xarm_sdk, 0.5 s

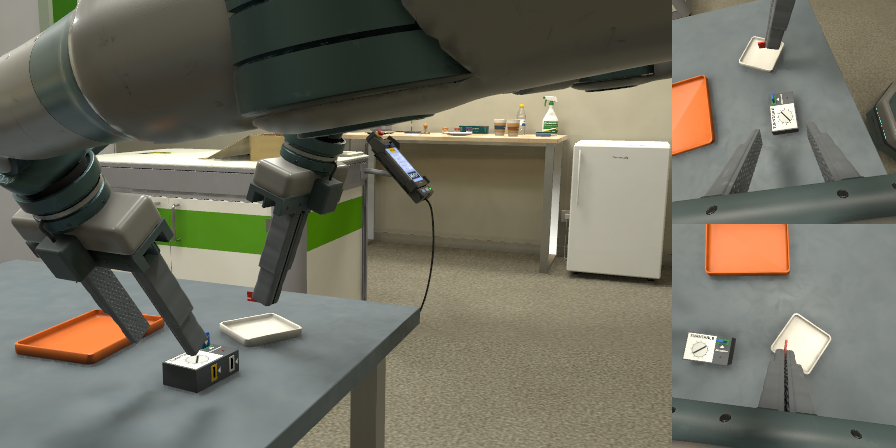R 819 13 66, 34 2 -94, 6 -100 0, 2. L 810 188 66, 3 -57 -82, -100 -7 0, 63. Camera 312 647 285, 54 -83 -17, -84 -54 0
right.set_servo_cartesian([819.0, 13.5, 66.2, -179.9, -19.7, 3.6])
right.set_gripper_position(12)
left.set_servo_cartesian([809.6, 187.6, 66.1, 179.7, -34.9, -86.1])
left.set_gripper_position(420)

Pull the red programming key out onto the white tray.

right.set_servo_cartesian([839.9, -13.4, 20.0, -180.0, -20.1, 3.5])
right.set_gripper_position(3)
left.set_servo_cartesian([807.8, 216.1, 131.9, 179.8, -35.0, -86.6])
